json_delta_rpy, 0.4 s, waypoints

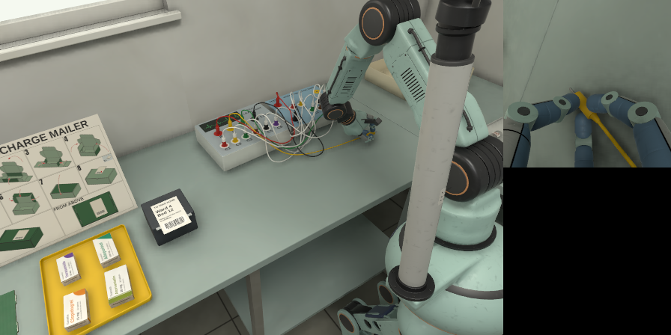R 417 -198 13, -5 -71 -70, 5 70 -71, 11, tips 0 -17 147, 11 2 144, -12 2 145. Base. Camera -297 667 785, 67 -35 -65, -51 -86 -6

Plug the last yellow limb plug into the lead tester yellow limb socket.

{"arm": {"position": {"x": -0.6, "y": 0.6, "z": 13.5}, "grip": 0.00, "thumb": {"thumb_x": 0.0, "thumb_y": -0.2, "thumb_z": 0.0}, "index": {"index_x": -14.0, "index_y": -1.9, "index_z": -7.0}, "middle": {"middle_x": 14.5, "middle_y": -1.3, "middle_z": -6.6}}, "base": {"forward": -0.2, "left": 0.5, "turn_left": 0.0}}
